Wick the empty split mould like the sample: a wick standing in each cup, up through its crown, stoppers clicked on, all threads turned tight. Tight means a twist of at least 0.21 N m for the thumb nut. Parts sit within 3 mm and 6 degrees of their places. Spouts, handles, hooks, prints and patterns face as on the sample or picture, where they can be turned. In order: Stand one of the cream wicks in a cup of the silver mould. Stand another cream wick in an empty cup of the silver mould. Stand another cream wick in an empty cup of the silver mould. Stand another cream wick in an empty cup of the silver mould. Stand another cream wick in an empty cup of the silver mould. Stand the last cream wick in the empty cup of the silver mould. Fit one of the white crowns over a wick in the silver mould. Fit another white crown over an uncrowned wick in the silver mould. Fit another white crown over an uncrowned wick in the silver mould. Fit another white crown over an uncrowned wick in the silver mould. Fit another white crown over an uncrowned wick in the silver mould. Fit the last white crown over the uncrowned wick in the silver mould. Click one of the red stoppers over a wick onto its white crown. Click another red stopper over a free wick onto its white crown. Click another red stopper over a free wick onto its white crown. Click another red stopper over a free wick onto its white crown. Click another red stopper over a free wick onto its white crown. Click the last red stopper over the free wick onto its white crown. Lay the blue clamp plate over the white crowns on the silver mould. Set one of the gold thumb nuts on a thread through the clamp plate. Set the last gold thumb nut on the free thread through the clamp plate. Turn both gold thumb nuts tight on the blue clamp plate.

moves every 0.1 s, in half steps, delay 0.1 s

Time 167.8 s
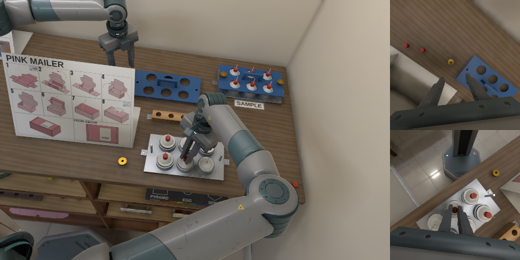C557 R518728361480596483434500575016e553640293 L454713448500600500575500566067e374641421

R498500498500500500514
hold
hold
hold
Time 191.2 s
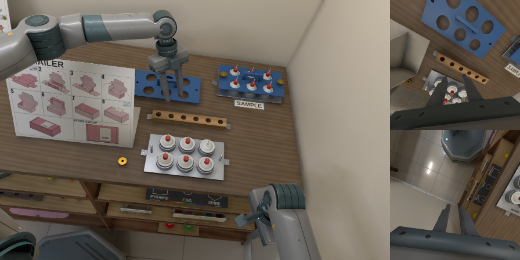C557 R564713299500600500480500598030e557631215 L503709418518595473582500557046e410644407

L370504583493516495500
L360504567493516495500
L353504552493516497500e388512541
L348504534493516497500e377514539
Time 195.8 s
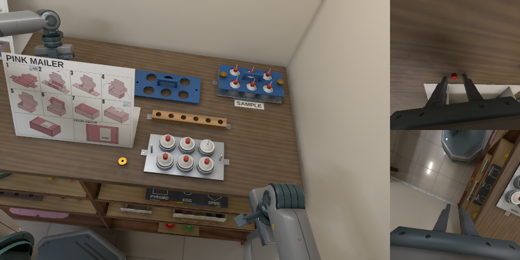C557 R564713299500600500480500598030e557631215 L393741440510587451598500520022e327661415

hold
L500496498
L500484498
L500466500
L506432499
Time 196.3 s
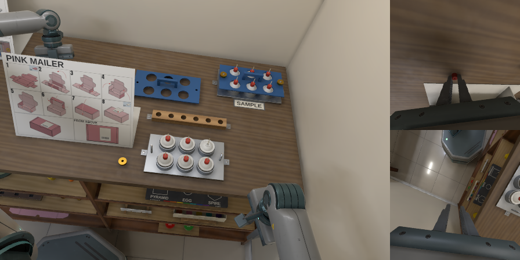C557 R564713299500600500480500598030e557631215 L393740440510587451598500520016e327661415

L516404499500498500500e500458510
L544388495500492500500e515456515
L574390493498486500500e534458518
L606412491498482500500e561472520
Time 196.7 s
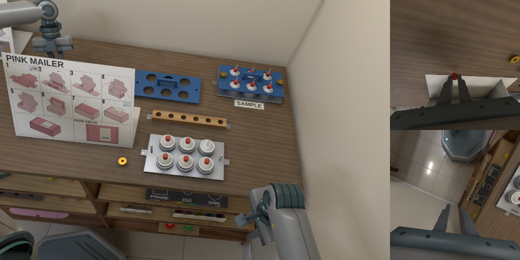C557 R564712299500600500480500598030e557631215 L397726440511587452597500522016e327654416

L631438492498478500500e582484520
L645462491500476500500e593494518
L651476492500474500500
L653484490502472500500
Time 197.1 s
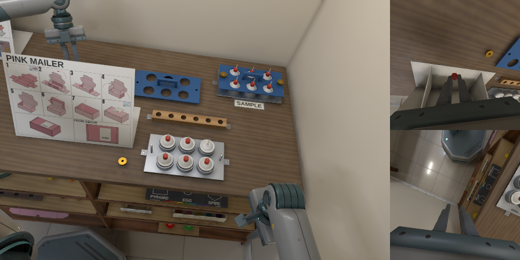C557 R564713299500600500480500598030e557631215 L414716439516587452595501532016e336652419

L655486490502472498500
L655486490502472498500
L655486491500472498500e616496499
L655486491500472498500
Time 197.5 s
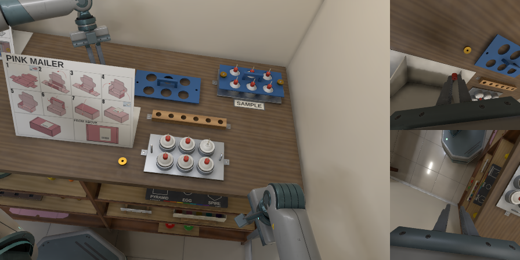C557 R564713299500600500480500598030e557631215 L442714438523587456588501547016e357653421

L653486492500472500500
L653486492502472500500
L653486490502472500500
L652486486502472500500
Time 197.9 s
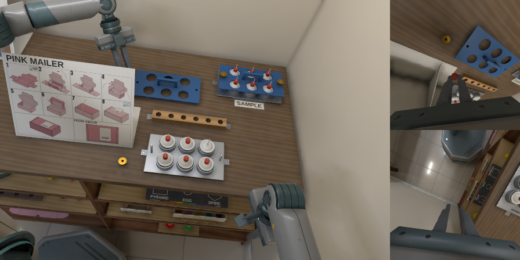C557 R564713299500600500480500598030e557631215 L463712437529586459581501558016e371652420

L651486478502472498500e628488466
L649484468502470498500e621486464
L645484459502470498500e610484460
L640484444502470500500e604486457
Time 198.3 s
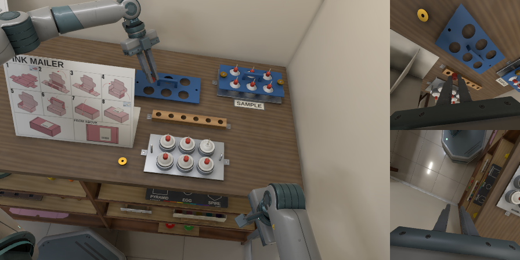C557 R564713299500600500480500598030e557631215 L491710434535587464570501571016e395649413

L633486431502470500500e591490457
L624484416502472500500e580490460
L613486404502472498500
L603486392500474498500
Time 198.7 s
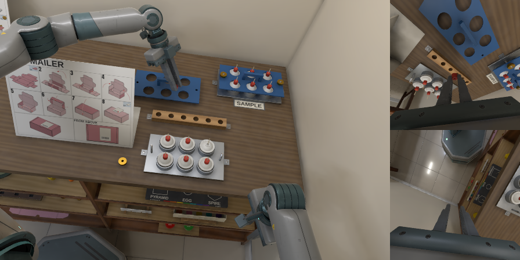C557 R564713299500600500480500598030e557631215 L512708423540587471558500582016e408648408

L593486384500474498500
L581486374500476498500
L572488369500476498500e546492473
L564492363500478498500e545490471
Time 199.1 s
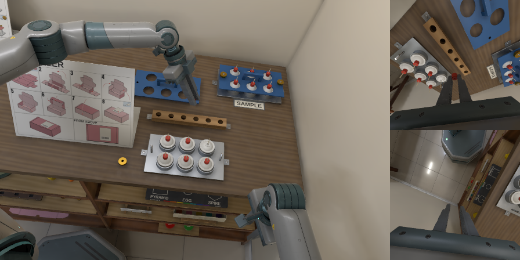C557 R564713299500600500480500598030e557631215 L528707405544587477546500589016e414647404

L559498366500478500500e552492463
L551518378498482500500e551504459
L543536398498484500500e545512460
L527548431e534526467
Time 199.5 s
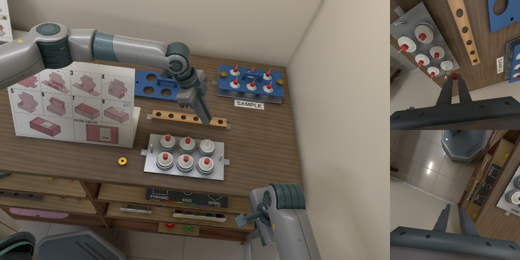C557 R564713299500600500480500598030e557631215 L538708385546587483535500594016e421646399

L513546463500494498500e520526480
L501532485e510522488
hold
hold
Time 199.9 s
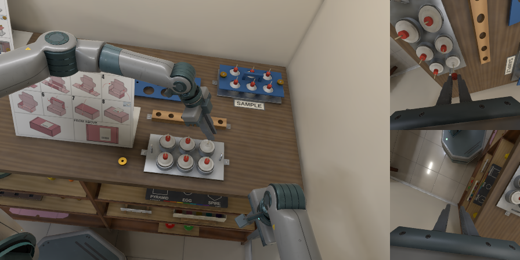C557 R564713299500600500480500598030e557631215 L540715378547587484532500595016e423649397

hold
L498498498
hold
hold
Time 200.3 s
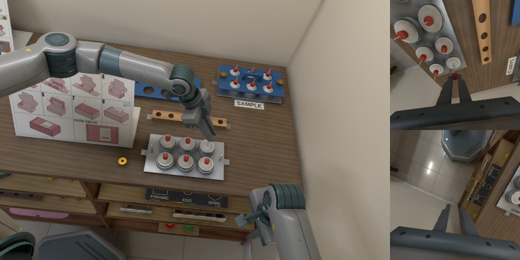C557 R564713299500600500480500598030e557631215 L540715378547587484532500595016e423650396

hold
hold
hold
hold
L494496501
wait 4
L498508498
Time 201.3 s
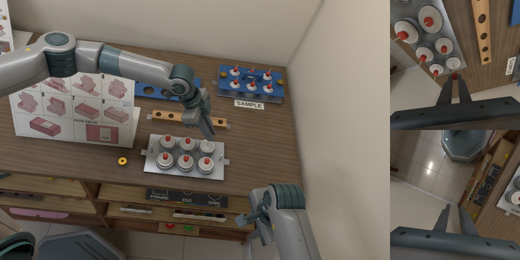C557 R564713299500600500480500598030e557631215 L540715378547587484532500595016e423650397

L498520498
L497540496
L496554499
L496556499
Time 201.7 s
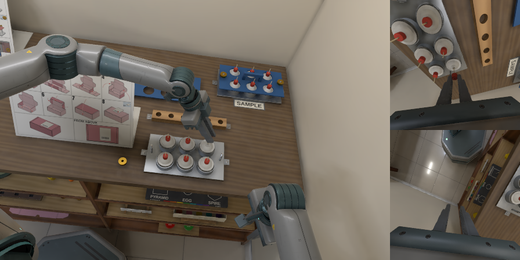C557 R564713299500600500480500598030e557631215 L540719378547587484532500595016e423651396

L496548499
L496536499
L496530499
L498524500
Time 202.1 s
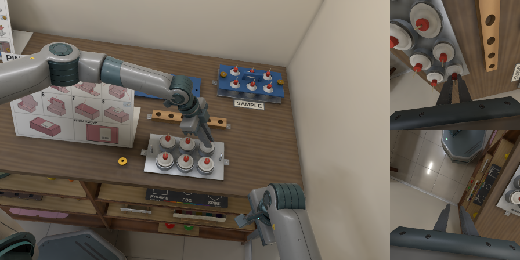C557 R564713299500600500480500598030e557631215 L540726378548586484532500595016e423657395

L496526501
hold
hold
hold
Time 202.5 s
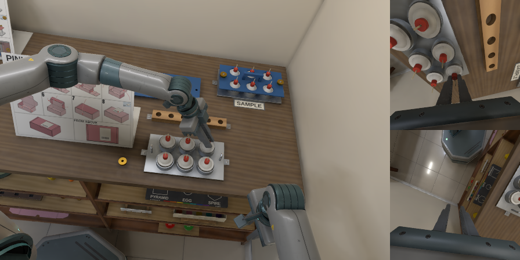C557 R564712299500600500480500598030e557631215 L540727378549586484532500595016e423658394

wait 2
R497490505 L496518499
R494480511 L496512499
R486470531 L496506499
R474466554 L496502499
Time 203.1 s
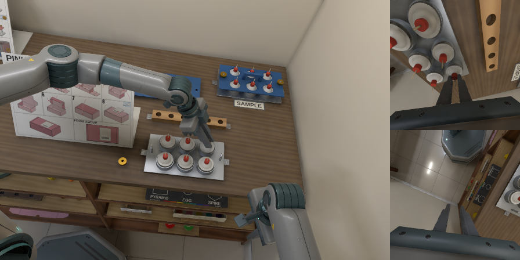C557 R563711300500600500480500598030e557630216 L540727378548586484532500595016e423658394

R461468579 L496500499
R452474595 L496500499500500502514
R450484598
R455496591 L496498499
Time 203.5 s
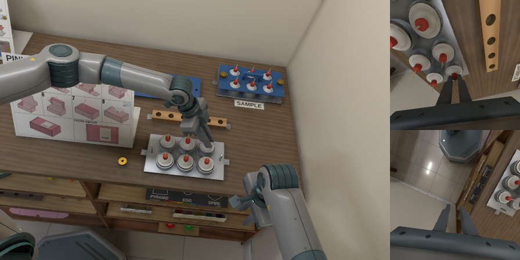C557 R558707312500600500480500598030e561628229 L540727378547587484532500595016e423657394

R464508566 L496486499500500500500
R478516541 L496468499e503478504
R487512519 L496432499e502458510
L490402500e501442516
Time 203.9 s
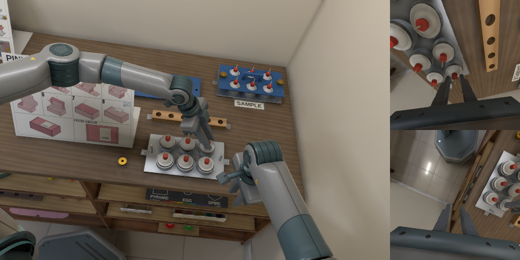C557 R553708322500600500480500598030e562628239 L540725378547587484532500595030e423655395

L468382502503500505500e487428525
L442376507504500509500e473416536
Re500496508 L413384513505500515500
L389394518506500519500
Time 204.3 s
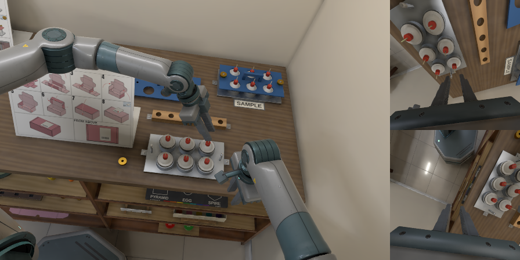C557 R553709323500600500480500598030e562628239 L535707379545588486532499595030e419642401

L375404519507500523500
L367408520507500525500
L365412519507500525500e440416534
L365412519507500525500
